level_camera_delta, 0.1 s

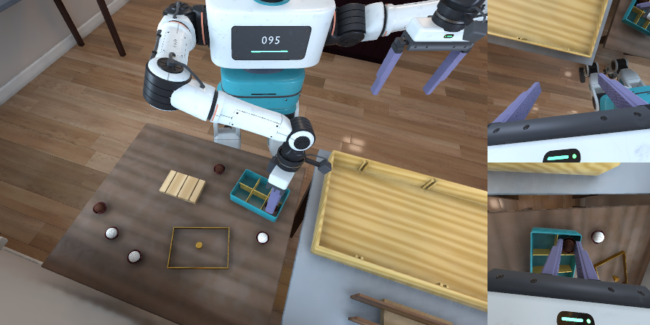R 100 687 305, -14 96 -24, -47 -28 -84, 27. L 413 426 512, 0 100 0, -100 0 -4, 128. Base. Camera 735, 2 84 55, 100 -2 0

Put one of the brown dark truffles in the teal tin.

R501502501503499499498 L500500500
